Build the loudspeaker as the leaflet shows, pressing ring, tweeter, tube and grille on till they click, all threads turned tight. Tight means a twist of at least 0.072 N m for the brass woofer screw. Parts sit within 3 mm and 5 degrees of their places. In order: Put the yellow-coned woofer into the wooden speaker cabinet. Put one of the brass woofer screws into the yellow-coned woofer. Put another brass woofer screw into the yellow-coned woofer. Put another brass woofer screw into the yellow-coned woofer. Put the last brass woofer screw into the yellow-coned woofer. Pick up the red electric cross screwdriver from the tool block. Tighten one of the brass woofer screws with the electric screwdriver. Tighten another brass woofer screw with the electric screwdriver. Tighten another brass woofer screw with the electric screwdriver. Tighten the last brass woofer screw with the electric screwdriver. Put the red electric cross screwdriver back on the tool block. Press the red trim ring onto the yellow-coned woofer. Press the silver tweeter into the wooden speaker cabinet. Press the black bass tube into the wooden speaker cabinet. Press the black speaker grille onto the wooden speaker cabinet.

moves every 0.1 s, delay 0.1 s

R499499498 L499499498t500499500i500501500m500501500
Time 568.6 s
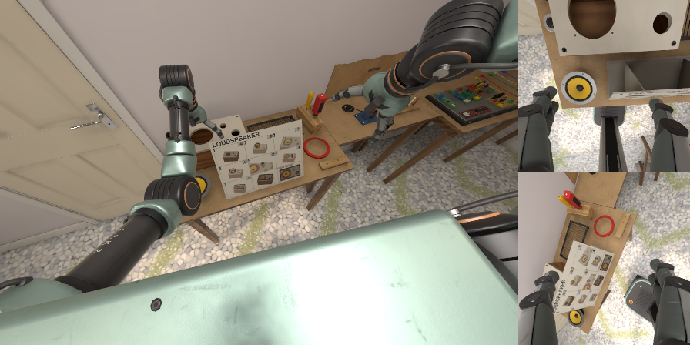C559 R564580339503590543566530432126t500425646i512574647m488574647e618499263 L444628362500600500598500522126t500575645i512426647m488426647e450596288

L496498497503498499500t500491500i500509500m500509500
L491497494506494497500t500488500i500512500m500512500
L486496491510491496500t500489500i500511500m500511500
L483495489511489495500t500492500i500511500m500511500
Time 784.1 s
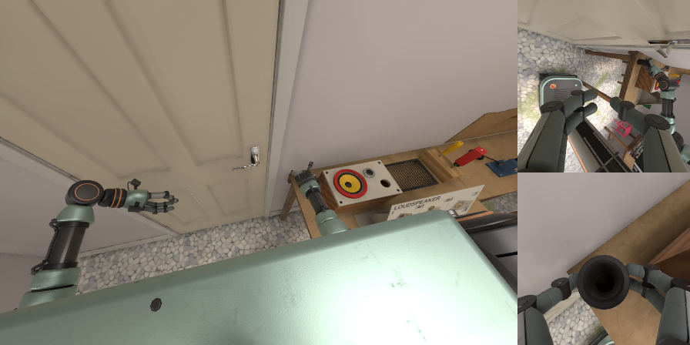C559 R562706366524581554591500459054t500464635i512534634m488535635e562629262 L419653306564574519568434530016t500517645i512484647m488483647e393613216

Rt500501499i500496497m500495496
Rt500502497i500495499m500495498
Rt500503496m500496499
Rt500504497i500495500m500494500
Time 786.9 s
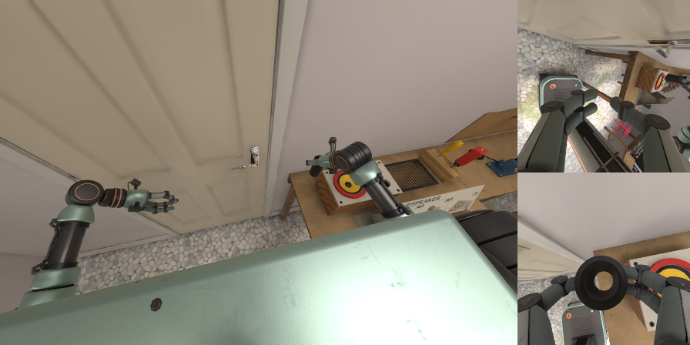C559 R563651350494587549600503507038t500469630i512523630m488524631e604615252 L419653306564574519568434530016t500517645i512484647m488483647e393613217

R500499499 B498499501
B493497506
B486495513
B477491520
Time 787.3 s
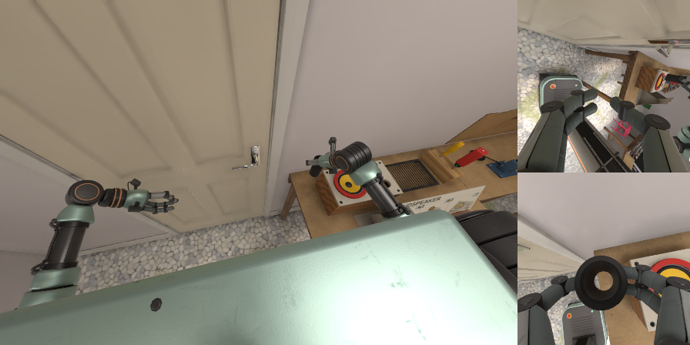C559 R563651349494587549600503506038t500469630i512523630m488524631e605615251 L419654306564575519568434530016t500517645i512484647m488483647e393613215

B469488525
B462485532
B456482538
B450479544
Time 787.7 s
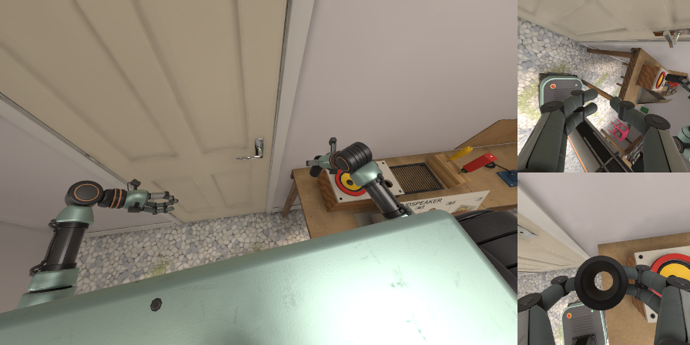C559 R563651349494587550600503507038t500469630i512523630m488524631e605614252 L419653306564574519568434530016t500517645i512484647m488483647e393613215

B446477547
B442476550
B437473555
B435472557
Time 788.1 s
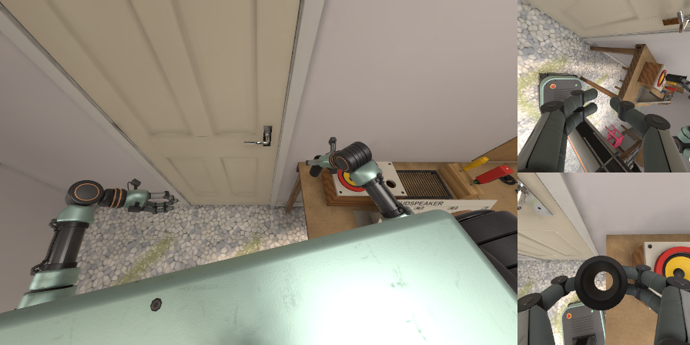C559 R563651350494587549600503506038t500469630i512523630m488524631e605615252 L419653306564574519568434530016t500517645i512484647m488483647e393613216

B433471559
B433471558
B434471558
B435472557
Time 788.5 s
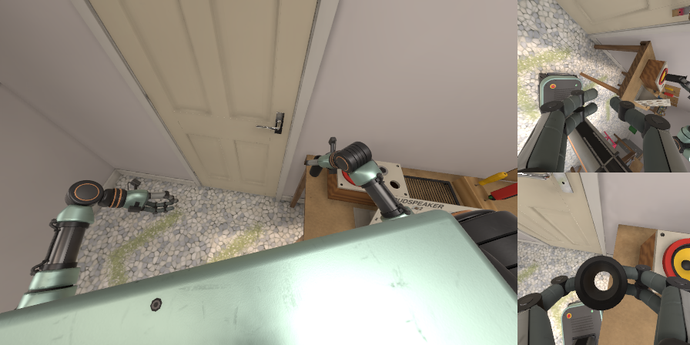C559 R563651350494587550600503507038t500469630i512523630m488524631e604615254 L419653307564574519568433530016t500517645i512484647m488483647e393613218

B435472557
B440474552
B442475551
B447478546
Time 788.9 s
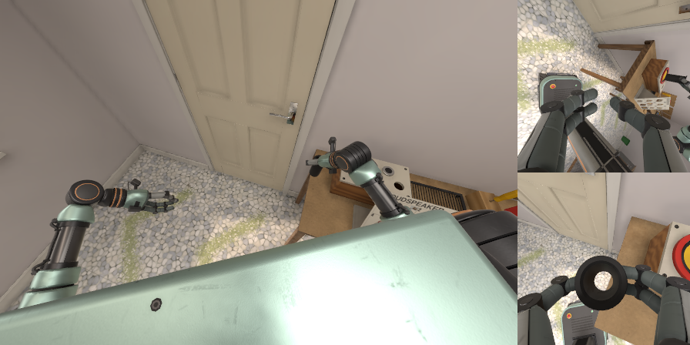C559 R563651350494587550600503506038t500469630i512523630m488524631e603615254 L419653307564574519568433530016t500517645i512484647m488483647e391613222

B453481541
B458483536
Ri500494499 B465486531
B472489524
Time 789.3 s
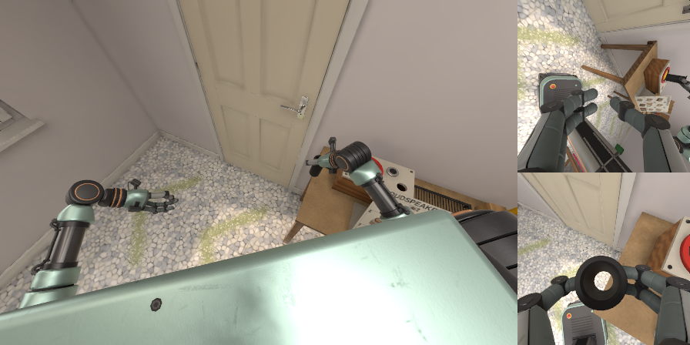C559 R563651350494587550600503506038t500469630i512524631m488524631e603615254 L418653307564574519569434530016t500517645i512484647m488483647e391613220

B480492517
B488495510
hold
B499495501
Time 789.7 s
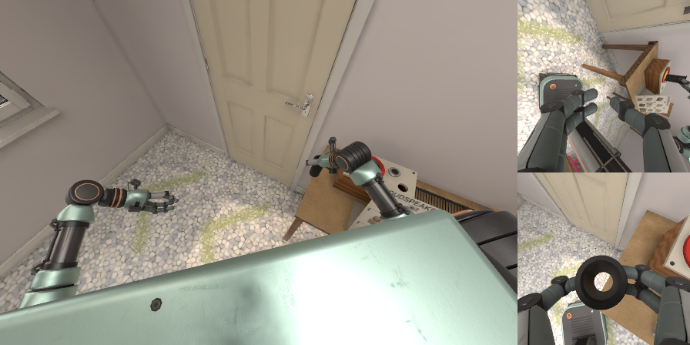C559 R563651351494587550600503507038t500469630i512524631m488524631e603615254 L418653307564575519569434530016t500517645i512484647m488483647e392613218

B499486500
B498475500
B497466500
B495457500
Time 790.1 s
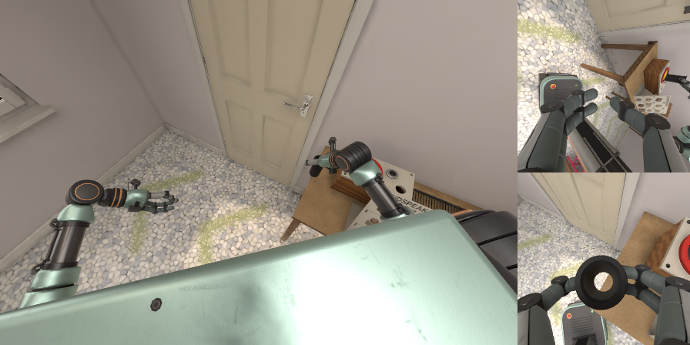C559 R564651350495587550600503506038t500469630i512524631m488524631e607615252 L420654306564574519568433530016t500517645i512484647m488483647e395613216

B494449500
B494443500
B494438500
B494435501
